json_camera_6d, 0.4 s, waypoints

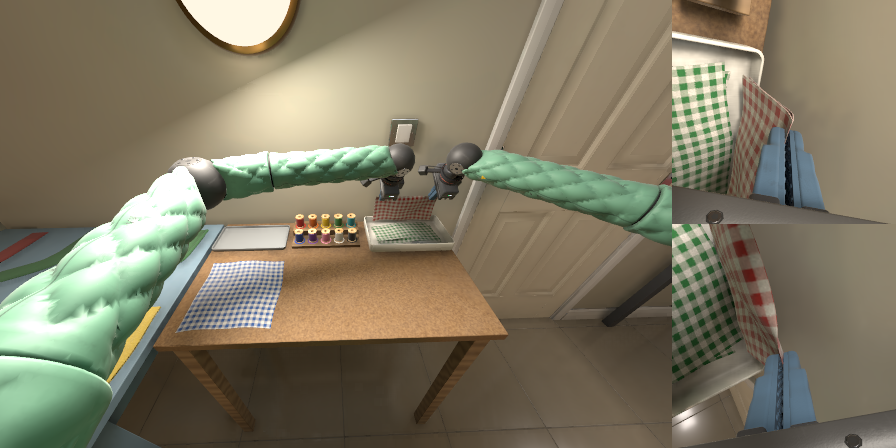R 351 -103 814, -1 37 93, -3 -93 37, 2. L 168 -99 809, -2 36 93, -2 -93 36, 2. Base. Camera 529, 0 -81 -58
{"right": {"position": [0.351, -0.103, 0.814], "rotation": [-0.999, 0.023, -0.025, -0.031, -0.930, 0.367], "gripper": 0.002}, "left": {"position": [0.168, -0.099, 0.809], "rotation": [-1.000, 0.014, -0.022, -0.022, -0.933, 0.361], "gripper": 0.002}, "base": [0.000, 0.000, 0.000]}

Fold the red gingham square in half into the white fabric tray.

{"right": {"position": [0.352, -0.093, 0.819], "rotation": [-1.000, 0.020, -0.021, -0.027, -0.931, 0.363], "gripper": 0.006}, "left": {"position": [0.168, -0.090, 0.814], "rotation": [-1.000, 0.021, -0.018, -0.026, -0.932, 0.361], "gripper": 0.005}, "base": [0.000, 0.000, 0.000]}
